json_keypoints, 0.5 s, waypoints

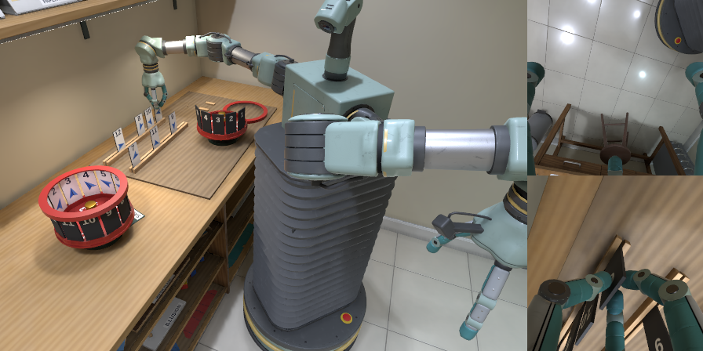R 409 -689 104, 0 0 -100, -71 71 0, 11, tips 0 -13 146, 12 7 147, -12 6 147. L 164 587 340, 0 0 -100, 0 -100 0, 142, tips 0 82 147, 71 -41 147, -71 -41 147. Base. Camera 587 713 759, -36 -71 -61, -90 43 3
{"right": {"points": [408.7, -688.5, 224.4, 419.8, -699.8, 104.5, 398.2, -678.2, 104.4], "thumb": [0.0, -12.9, 146.4], "index": [12.0, 6.8, 146.6], "middle": [-11.5, 6.5, 146.7]}, "left": {"points": [164.8, 586.6, 459.6, 164.2, 505.5, 339.6, 164.6, 667.6, 339.6], "thumb": [0.0, 82.0, 146.6], "index": [71.1, -41.0, 146.5], "middle": [-71.1, -41.0, 146.5]}, "base": [0.0, 0.0, 0.000]}

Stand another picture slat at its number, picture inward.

{"right": {"points": [409.0, -688.2, 257.2, 417.5, -696.9, 137.2, 401.1, -680.4, 137.1], "thumb": [0.0, -12.0, 146.7], "index": [5.2, 2.9, 146.5], "middle": [-8.9, 5.2, 146.3]}, "left": {"points": [164.5, 586.5, 459.7, 164.1, 505.4, 339.8, 164.4, 667.5, 339.7]}, "base": [0.2, 0.0, 0.000]}
